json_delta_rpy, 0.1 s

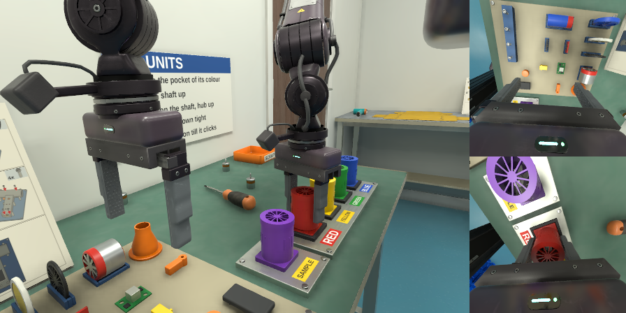R 292 0 50, 0 0 -100, 96 -28 0, 51. L 369 284 136, 0 0 -100, 100 0 0, 110. Base. Camera 111 451 281, 58 -77 -25, -81 -59 -4

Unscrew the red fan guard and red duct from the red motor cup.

{"right": {"position": {"x": -0.5, "y": 0.5, "z": 0.1}, "rotation": {"roll": 0.0, "pitch": 0.1, "yaw": 12.8}, "grip": 0.41}}
